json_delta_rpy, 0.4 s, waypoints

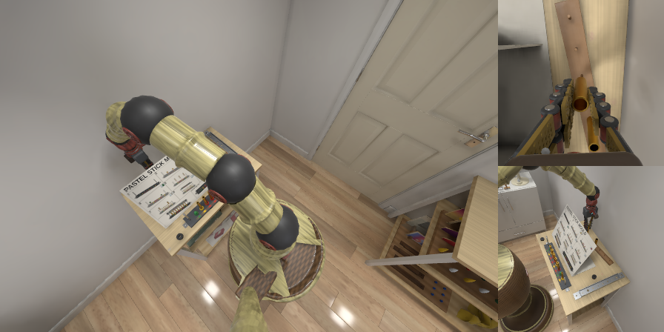R 718 136 925, 0 -1 -100, 100 1 0, 19. Base. Camera 27 144 1755, 33 -38 -86, -75 -67 1

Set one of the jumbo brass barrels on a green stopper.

{"arm": {"position": {"x": -40.5, "y": -1.1, "z": 139.4}, "rotation": {"roll": 0.0, "pitch": 0.2, "yaw": 0.0}, "grip": 0.00}}
